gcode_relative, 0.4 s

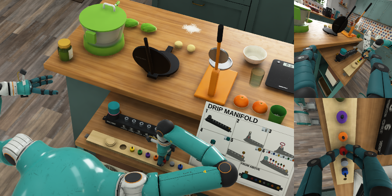R 401 -236 835, 10 1 -99, 99 0 10, 14, tips 0 -17 145, 12 14 147, -12 14 147. L 406 301 1054, 65 -75 -14, -68 -65 33, 126, tips 0 75 145, 12 -74 147, -12 -74 147. Base. Camera -696 -577 2365, 66 26 -71, 40 -92 3

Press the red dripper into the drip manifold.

T1 G91 G1 X5.0 Y17.6 Z50.0 A0.0 B0.0 C0.0 S0.0
T1 M100 (thumb) 0.0 29.9 -16.4
T1 M100 (index) 0.0 -23.2 -10.9
T1 M100 (middle) 0.0 -22.2 -11.0
